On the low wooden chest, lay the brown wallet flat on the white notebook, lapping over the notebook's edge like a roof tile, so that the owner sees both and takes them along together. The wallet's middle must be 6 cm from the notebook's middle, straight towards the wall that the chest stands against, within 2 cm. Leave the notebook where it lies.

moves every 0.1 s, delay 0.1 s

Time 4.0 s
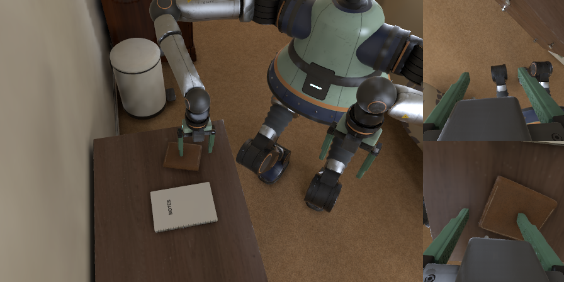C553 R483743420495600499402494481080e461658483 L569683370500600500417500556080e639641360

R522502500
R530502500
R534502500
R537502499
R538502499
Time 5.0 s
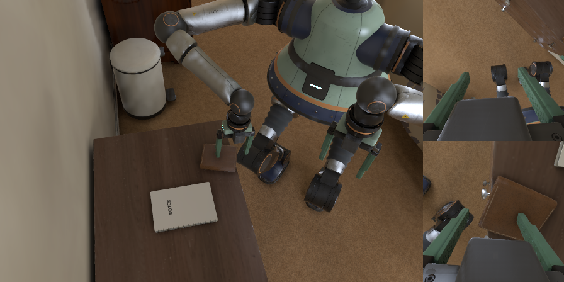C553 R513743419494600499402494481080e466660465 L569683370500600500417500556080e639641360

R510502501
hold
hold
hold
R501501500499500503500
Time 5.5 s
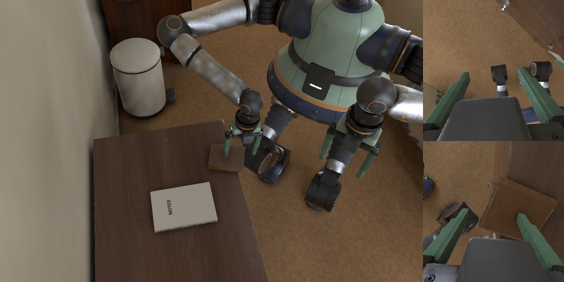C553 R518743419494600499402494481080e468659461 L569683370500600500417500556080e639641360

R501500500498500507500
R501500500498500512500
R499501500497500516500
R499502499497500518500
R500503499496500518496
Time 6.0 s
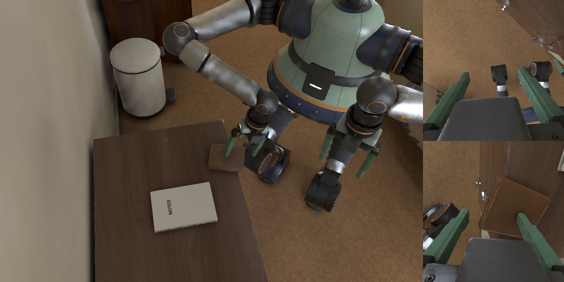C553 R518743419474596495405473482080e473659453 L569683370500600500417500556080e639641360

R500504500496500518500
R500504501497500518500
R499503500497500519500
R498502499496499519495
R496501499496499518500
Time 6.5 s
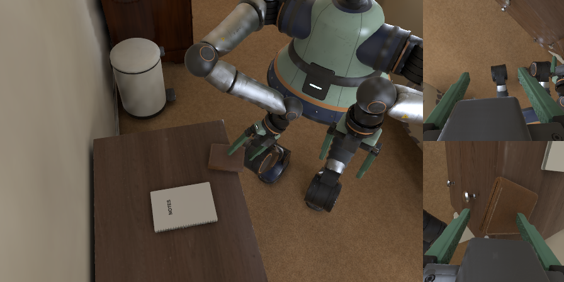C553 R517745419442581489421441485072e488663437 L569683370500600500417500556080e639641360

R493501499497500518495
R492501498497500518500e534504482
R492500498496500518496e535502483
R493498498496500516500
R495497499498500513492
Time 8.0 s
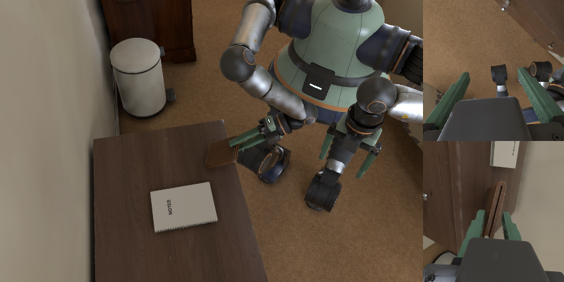C553 R511731418413547483454412491028e510655425 L569683370500600500417500556080e639640360

R500499500
hold
hold
hold
hold
R495491494
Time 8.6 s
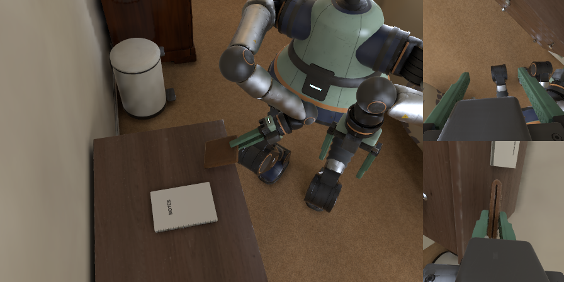C553 R511731418413547483454412491016e510655425 L569683370500600500417500556080e639641360

R489482487
R480481475500500501500
R473484465500500503500
R470490458499500504500
R470496456499499505500
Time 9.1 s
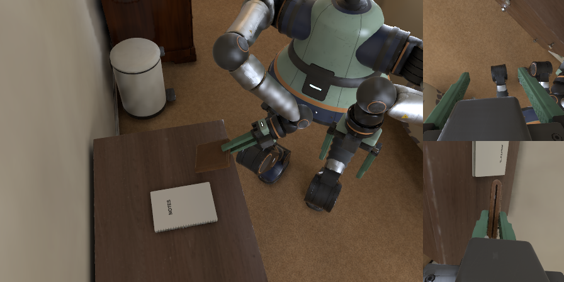C553 R503724408413546483455411491016e505647428 L569683370500600500417500556080e639641360

R469499455499499505500
R469500455499499504500
R469502457499499504500e495515499
R468505461499499504500e488527501
R467512470499499504500e487531503
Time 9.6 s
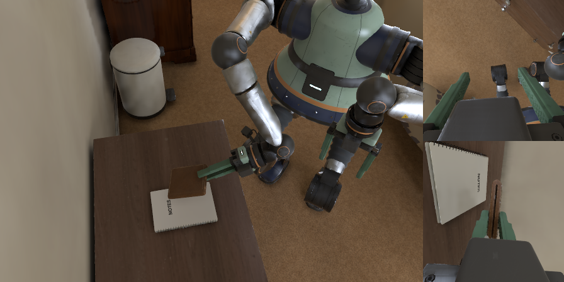C553 R486723384409539483462408493016e504649428 L569683370500600500417500556080e639640360

R468517480e488530504 Le500501500
R474517489500499502500e490525505
R480515495e494519503
R491510498e497510502
R497503500
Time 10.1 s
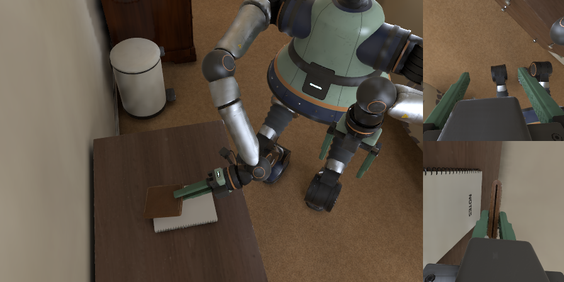C553 R471731373408535482466406493016e499663430 L569683370500600500417500556080e639640360

hold
hold
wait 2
R501501500
R500504499
R500505499
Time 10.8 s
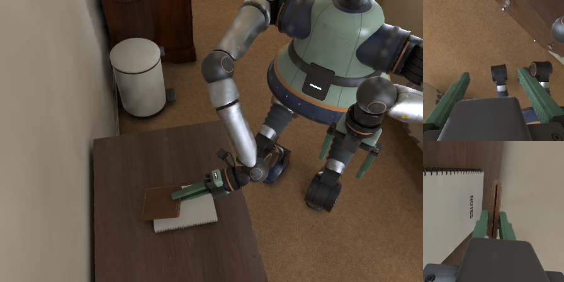C553 R470732373408535482466406493016e498663430 L569683370500600500417500556080e639640360

R500505499
R500506500
R500506500e500507501
R500505500e498509502
R499505500e498509502
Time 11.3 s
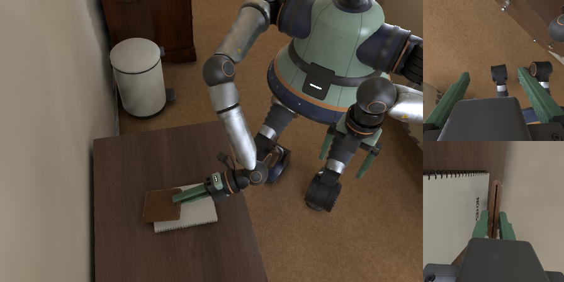C553 R470735373408535482466406493016e499666430 L569683370500600500417500556080e639640360

R500506501500500501500e499509502
R500505500
R501506500
R501499500
hold
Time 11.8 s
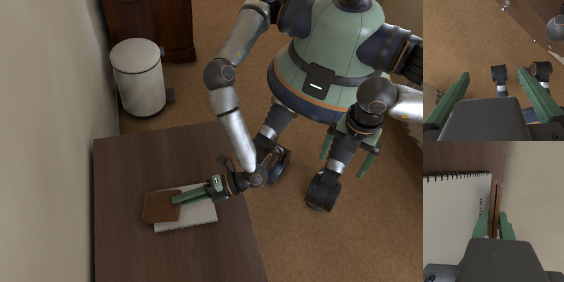C553 R470737373407532482468405494016e499671431 L569683370500600500417500556080e639640360

hold
hold
R500500500
hold
R500500500500500500517
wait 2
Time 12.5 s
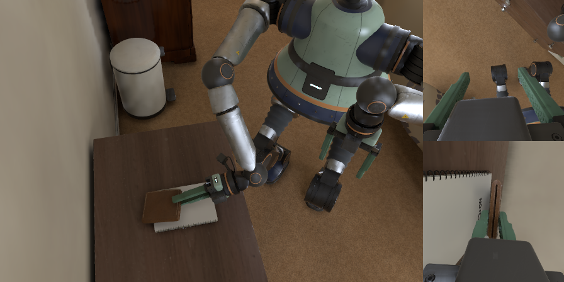C553 R470737373408534482467406493021e498669431 L569683370500600500417500556080e639640360

hold
R500500500501500497500
R499501500502500492500
R500502501502500487500
R502503501503500484500
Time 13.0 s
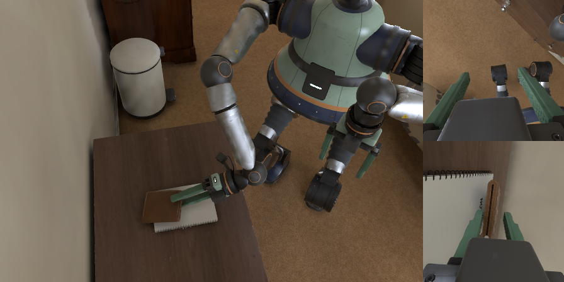C553 R470737373410539482461408492033e497668432 L569683370500600500417500556080e639640360

R504504501503501482503
R506503501503501483500
R508502502503500486500
R511500502502499491500
R514495503501500495500
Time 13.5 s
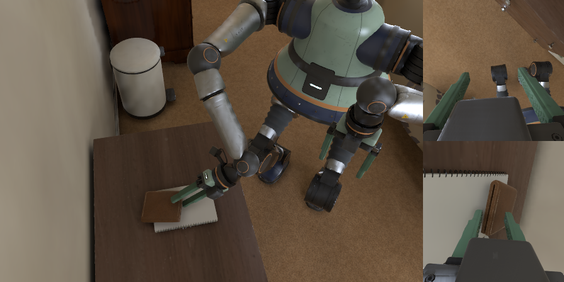C553 R473738373425565485436424488036e489662436 L569683370500600500417500556080e639640360

R518486503500500498503
R520475503500500500512
R520466504
R518462503500501500510
R515465503
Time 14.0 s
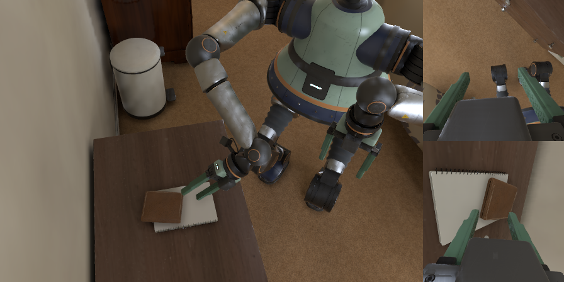C553 R482728375428568485433427487048e489655436 L569683370500600500417500556080e639640360

R511474502
R504488501
hold
hold
hold
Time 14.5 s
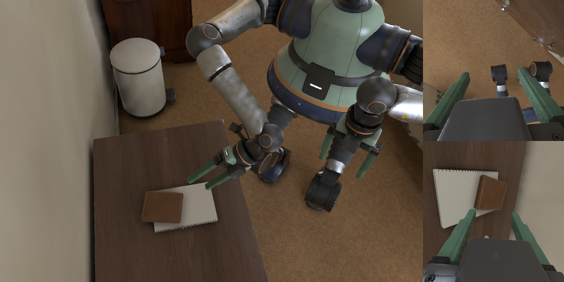C553 R487717376428568486433427487058e490648437 L569683370500600500417500556080e639640360

hold
hold
hold
hold
hold
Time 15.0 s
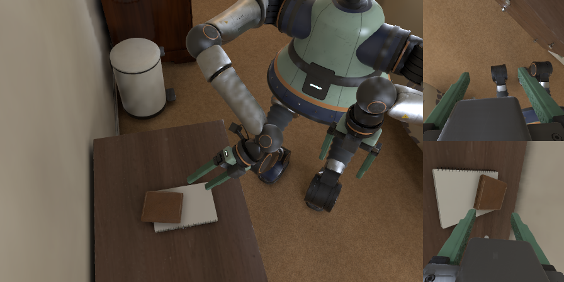C553 R487717376428568486433427487058e490648437 L569683370500600500417500556080e639640360

hold
hold
hold
hold
hold
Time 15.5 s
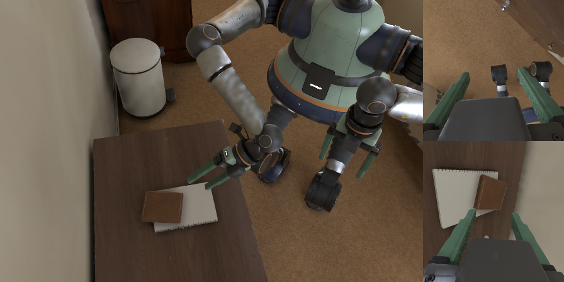C553 R487717376428568486433427487058e490648437 L569683370500600500417500556080e639640360

done
